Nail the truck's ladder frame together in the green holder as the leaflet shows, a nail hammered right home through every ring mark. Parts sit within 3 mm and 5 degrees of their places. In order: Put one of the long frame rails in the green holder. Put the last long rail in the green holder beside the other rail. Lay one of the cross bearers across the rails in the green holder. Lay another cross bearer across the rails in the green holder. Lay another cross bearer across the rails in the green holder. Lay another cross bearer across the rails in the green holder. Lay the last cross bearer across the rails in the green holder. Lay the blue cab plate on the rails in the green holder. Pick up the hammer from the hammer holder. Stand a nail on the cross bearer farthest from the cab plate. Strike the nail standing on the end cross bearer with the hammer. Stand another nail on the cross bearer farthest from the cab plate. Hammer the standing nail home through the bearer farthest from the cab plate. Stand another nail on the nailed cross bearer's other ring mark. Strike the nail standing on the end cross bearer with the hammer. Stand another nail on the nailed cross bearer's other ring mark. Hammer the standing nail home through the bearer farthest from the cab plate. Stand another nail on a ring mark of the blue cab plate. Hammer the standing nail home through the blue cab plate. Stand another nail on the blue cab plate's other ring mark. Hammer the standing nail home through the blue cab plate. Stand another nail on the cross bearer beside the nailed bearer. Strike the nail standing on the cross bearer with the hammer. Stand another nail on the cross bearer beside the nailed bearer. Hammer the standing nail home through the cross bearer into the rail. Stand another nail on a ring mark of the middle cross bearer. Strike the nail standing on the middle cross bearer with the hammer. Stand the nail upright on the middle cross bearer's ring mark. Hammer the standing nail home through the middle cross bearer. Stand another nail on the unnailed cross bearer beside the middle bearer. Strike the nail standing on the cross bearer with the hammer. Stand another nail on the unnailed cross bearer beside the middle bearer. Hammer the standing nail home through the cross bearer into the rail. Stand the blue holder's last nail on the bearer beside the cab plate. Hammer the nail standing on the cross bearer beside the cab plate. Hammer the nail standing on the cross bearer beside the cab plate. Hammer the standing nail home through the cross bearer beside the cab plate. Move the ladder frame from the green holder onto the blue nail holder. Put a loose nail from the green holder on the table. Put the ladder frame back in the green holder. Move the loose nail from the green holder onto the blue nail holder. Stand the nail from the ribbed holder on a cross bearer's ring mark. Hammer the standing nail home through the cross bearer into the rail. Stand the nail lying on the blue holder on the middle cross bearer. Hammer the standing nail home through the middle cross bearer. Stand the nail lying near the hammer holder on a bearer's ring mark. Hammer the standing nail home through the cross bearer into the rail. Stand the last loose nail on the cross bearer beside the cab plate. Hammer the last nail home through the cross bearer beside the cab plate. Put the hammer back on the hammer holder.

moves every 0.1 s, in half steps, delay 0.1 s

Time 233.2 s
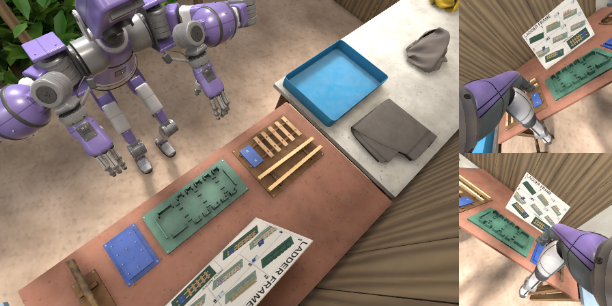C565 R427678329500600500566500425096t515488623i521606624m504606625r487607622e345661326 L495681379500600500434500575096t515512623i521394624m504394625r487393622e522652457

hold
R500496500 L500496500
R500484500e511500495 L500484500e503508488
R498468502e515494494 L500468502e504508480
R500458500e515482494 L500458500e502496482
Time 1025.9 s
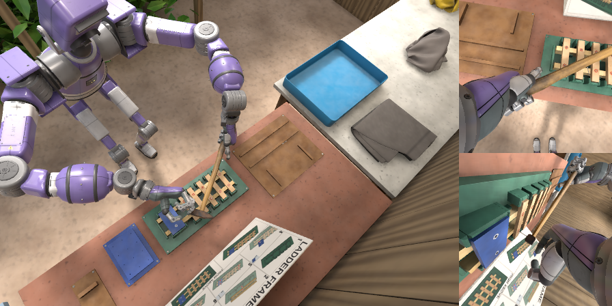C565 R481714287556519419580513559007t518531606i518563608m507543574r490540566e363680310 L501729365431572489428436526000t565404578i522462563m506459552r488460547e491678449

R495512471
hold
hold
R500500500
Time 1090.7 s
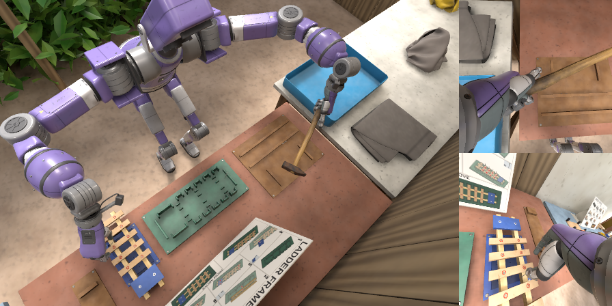C565 R423717269500600500498500400020t515521624i515570625m507543574r490540566e365677341 L593715398429570501437435542000t564403579i522462563m505459552r488459547e569670469

R490500501500536500500t500501500i500499500m499500500r500499500e513486489 Le498502504
R490502501500534502500t500505500i500495500m500500499r500500499
R490498499500536502500t500496501i499506501m500500502r500500502
R488500499502536500500
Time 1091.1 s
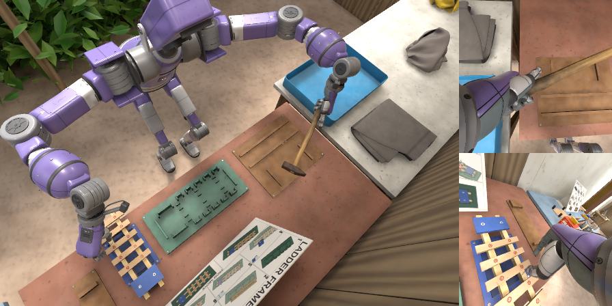C565 R421717269500600500471500404013t515526624i516566625m506543573r490540565e368675339 L593715398429570501437435542000t564403579i522462563m505459552r488459547e569670469

R490500501500536500500r500500501
R490500501500536500500
R490500501500534500500
R488502501500536502500
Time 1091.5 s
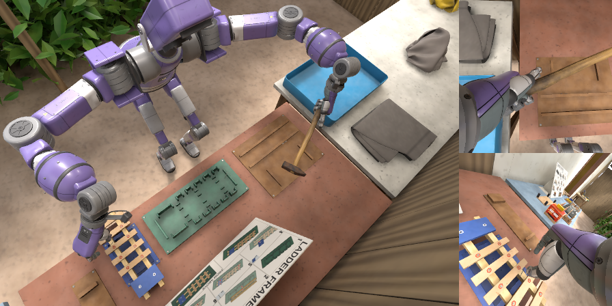C565 R419717269501600500446500416019t515523624i515571625m506543575r490540566e372674337 L593715398429570501437435542000t564403579i522462563m505459552r488459547e569670469

R490504501500534502500
R492506499500532500500
R492510499500528500500
R494518499502518500500e513494495
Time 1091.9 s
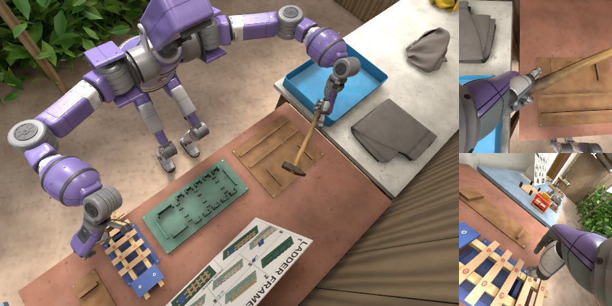C565 R417718269500600500428500431019t515523624i515571625m506543575r490540566e376674334 L593715398429570501437435542000t564403579i522462563m505459552r488459547e569670469

R496526500502508500500
R498518500
hold
hold
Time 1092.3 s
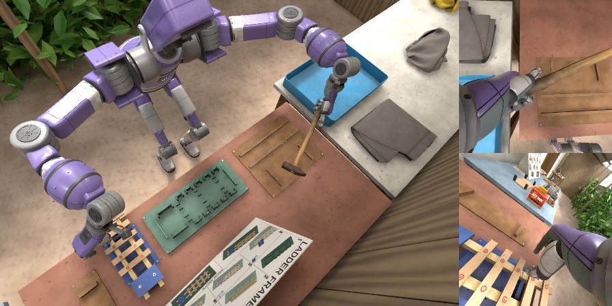C565 R416722269500600501425500434019t515523624i515571625m506543575r490540566e377674334 L593715398429570501437435542000t564403579i522462563m505459552r488459547e569671469

hold
R500518502
R500534504498502500500
R500534504
R500524502
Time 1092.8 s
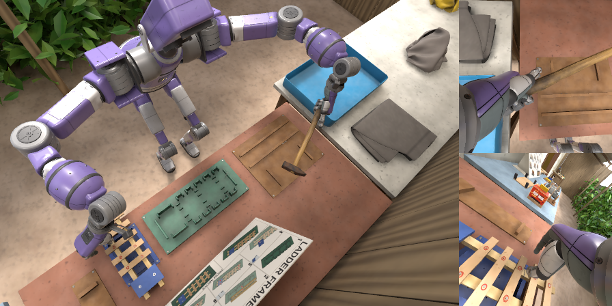C565 R416727269500600500425500434019t515523624i515571625m506543575r490540566e376675334 L593715398429570501437435542000t564403579i522462563m505459552r488459547e569671469

R500512500
R500504500
hold
Rt500499500
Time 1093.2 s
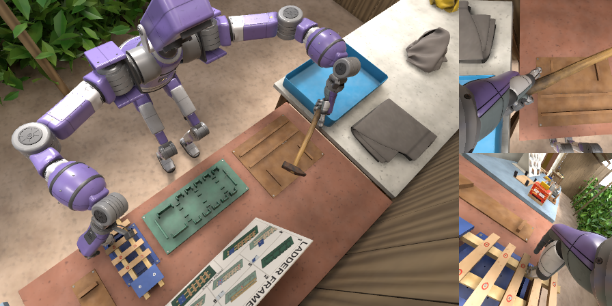C565 R416729269500600500425500434019t515523624i515571625m506543575r490540566e376676334 L593715398429570501437435542000t564403579i522462563m505459552r488459547e569671469

hold
hold
hold
hold
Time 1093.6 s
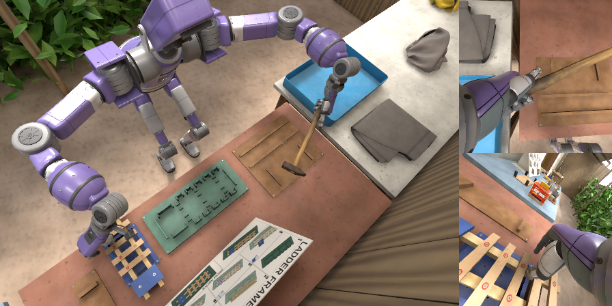C565 R416729269500600500425500434020t515522624i515571625m506543575r490540566e376676334 L593715398429570501437435542000t564403579i522462563m505459552r488459547e569671469

R500502500
hold
hold
hold
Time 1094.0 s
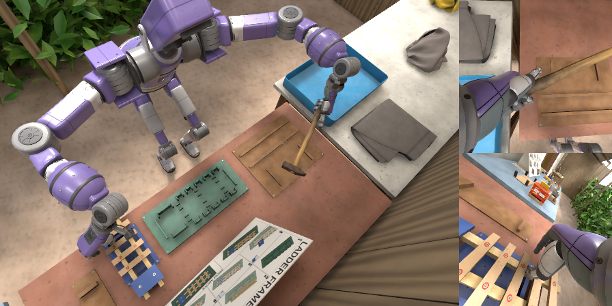C565 R416729269500600500425500434020t515522624i515571625m506543575r490540566e376676334 L593715398429570501437435542000t564403579i522462563m505459552r488459547e569671469

hold
Rt500500501
hold
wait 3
R498502504500506502500
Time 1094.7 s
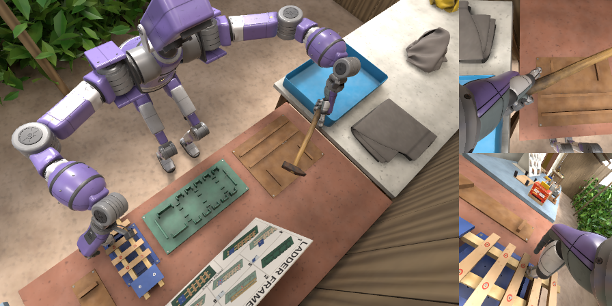C565 R417729269500600500425500434019t515523625i515571625m506543575r490540566e376676334 L593715398429570501437435542000t564403579i522462563m505459552r488459547e569671469

R495502506500512502500t500499500
R495502506500516500500
R493502507500518500500
R493502507500516500500
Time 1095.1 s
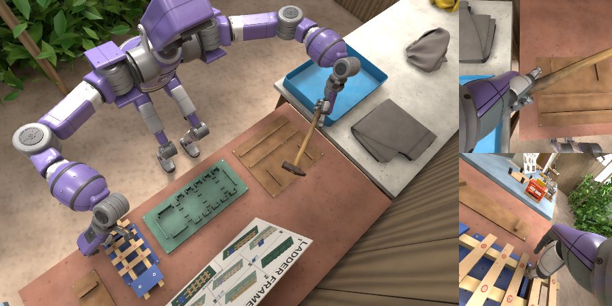C565 R416729270500600500419500441019t516523625i515571625m506543575r490540566e378676333 L593715398429570501437435542000t564403579i522462563m505459552r488459547e569671469

R493502505500516502500
R495502506500518502500t499499499
R495502508500516500500
R498502504500510500500t498499499
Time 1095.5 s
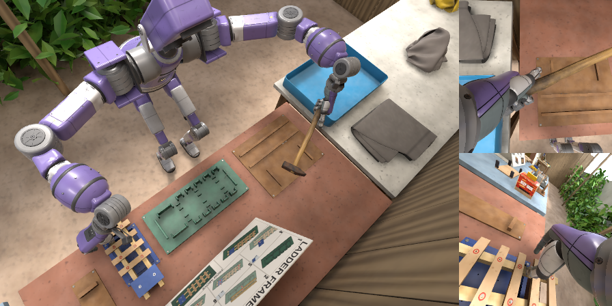C565 R415729272500600500412500452020t516522624i515571625m506543575r490540566e379676332 L593715398429570501437435542000t564403579i522462563m505459552r488459547e569671469

hold
Rt499499500
hold
Rt500500501
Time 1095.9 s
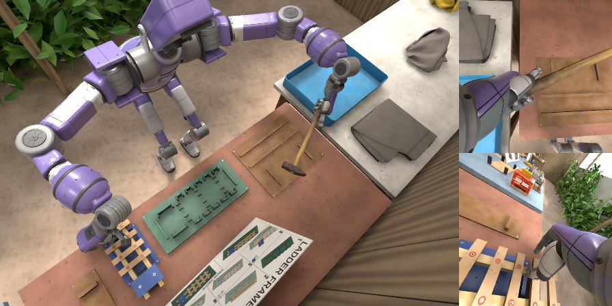C565 R414729272500600500411500454020t514522624i515571625m506543575r490540566e379676332 L593715398429570501437435542000t564403579i522462563m505459552r488459547e569671469

hold
hold
R498496500
R500490500500498500500
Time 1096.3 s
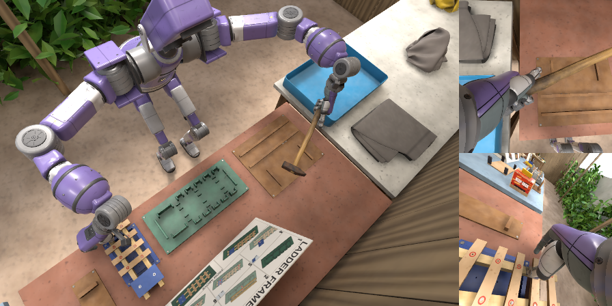C565 R414729272500600500411500454020t514522624i515571625m506543575r490540566e379676332 L593715398429570501437435542000t564403579i522462563m505459552r488459547e569671469

R506480503500492500500
R512472503500486500500t501501500
R518476504500478500500
R520486504500472500500
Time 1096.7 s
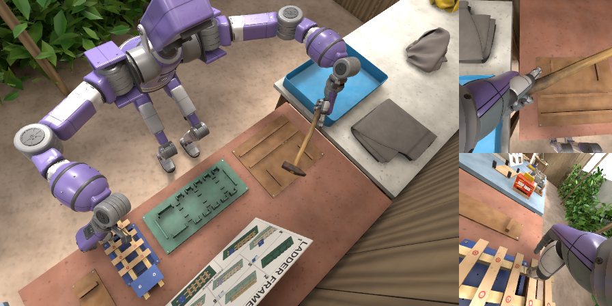C565 R416724272500600500415500448020t515522625i515571625m506543575r490540566e378675333 L593715398429570501437435542000t564403579i522462563m505459552r488459547e569671469

R518492504500474500500
R514494502500480500500
hold
R502500500
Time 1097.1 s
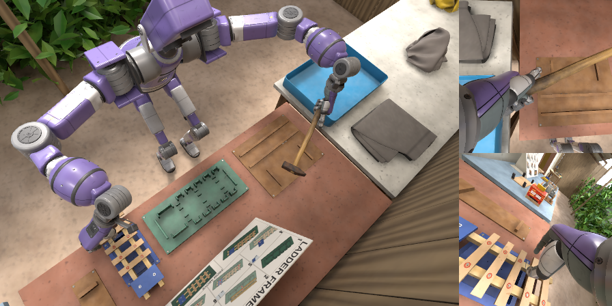C565 R420723273499600500425499434020t515522625i515571625m506543575r490540566e377675333 L593715398429570501437435542000t564403579i522462563m505459552r488459547e569671469

R500500502500500500500
hold
R498500498
R489508491
R480516482e498500504
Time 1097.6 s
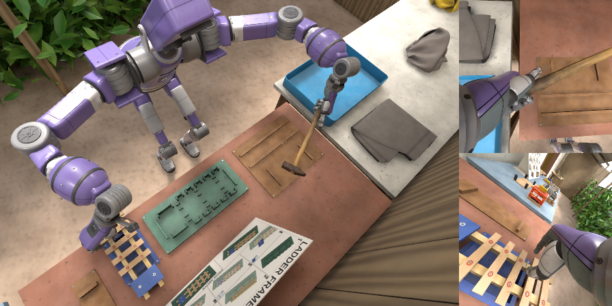C565 R419723273499600500425499434020t515522625i515571625m506543575r490540566e376675334 L593715398429570501437435542000t564403579i522462563m505459552r488459547e569671469

R478518481e496498504
R482516484
R489518491
R494518497
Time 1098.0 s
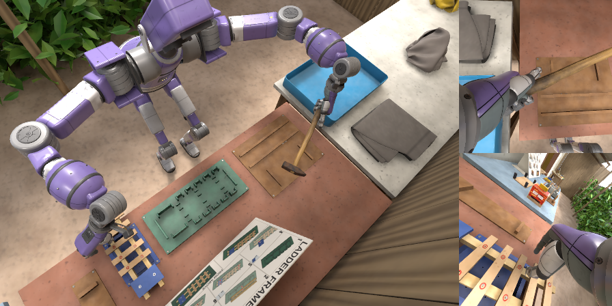C565 R415727269499600500425500434020t515522625i515571625m506543575r490540566e376675334 L593715398429570501437435542000t564403579i522462563m505459552r488459547e569671469

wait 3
R500500500
hold
R500502500
hold
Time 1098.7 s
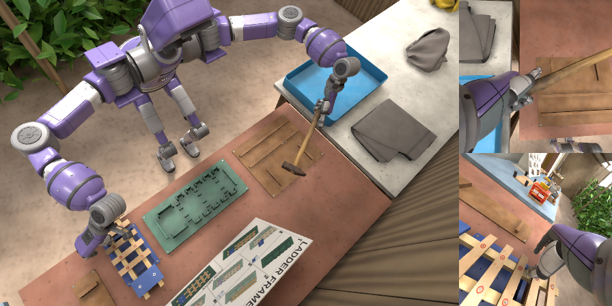C565 R415729269499600500425499434020t515522625i515571625m506543575r490540566e376676334 L593715398429570501437435542000t564403579i522462563m505459552r488459547e569671469

hold
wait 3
R500500502
R498500504
R496500504
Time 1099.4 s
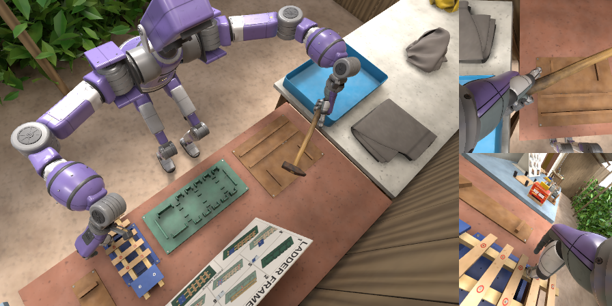C565 R415729269499600500425499434020t515522625i515571625m506543575r490540566e375676334 L593715398429570501437435542000t564403579i522462563m505459552r488459547e569671469

R496500504
R498500504
R498500504
hold
